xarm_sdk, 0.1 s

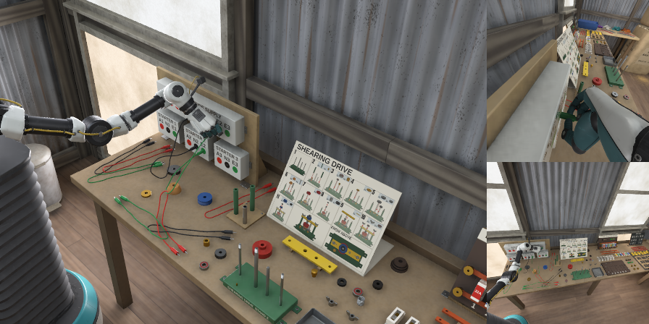R 589 -631 223, 46 -11 -88, -32 -95 -5, 0, tips 16 37 105, 18 58 107, 6 45 62, -11 43 56, -22 42 51. Base. Camera -723 -1573 1271, 68 43 -59, 53 -85 0
arm.set_servo_cartesian([588.6, -630.7, 223.1, -176.8, -28.0, -20.4])
arm.set_gripper_position(0)
arm.move_thumb(15.7, 37.3, 105.2)
arm.move_index(18.4, 58.4, 106.8)
arm.move_middle(6.4, 44.9, 62.5)
arm.move_ring(-10.5, 42.7, 56.0)
arm.move_little(-21.6, 41.9, 51.1)
base.move(0.0, 0.0, 0.0)

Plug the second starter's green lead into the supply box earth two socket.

arm.set_servo_cartesian([595.4, -628.6, 224.0, -176.7, -28.2, -20.0])
arm.move_thumb(21.7, 60.3, 90.3)
arm.move_index(23.4, 36.4, 90.8)
arm.move_middle(6.3, 45.3, 62.7)
arm.move_ring(-10.0, 42.5, 56.1)
arm.move_little(-21.4, 42.0, 51.0)
base.move(0.0, 0.1, 0.0)
